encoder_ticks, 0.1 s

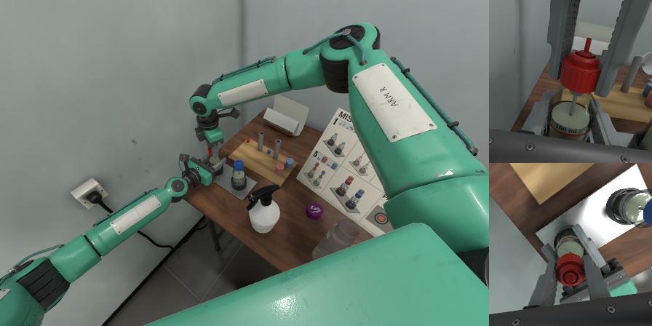R joints 99 17 -121 80 105 -64 135, 659 -79 127, 0 0 -100, -98 -20 0, 32. L joints 44 21 -74 81 110 3 118, 670 -94 72, 57 -81 -13, -82 -58 0, 47. Torso joints 630. Base. Head -18 49. Camera 130 -24 668, 61 -20 -76, -31 -95 0
3180,2240,669,2956,3245,1320,3585,32,2549,2283,1209,2972,3301,2085,3395,47,630,0,0,2048,1840,2610

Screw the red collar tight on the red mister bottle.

3180,2239,668,2954,3247,1317,3591,24,2554,2284,1197,2972,3308,2101,3394,36,631,0,0,2048,1840,2610
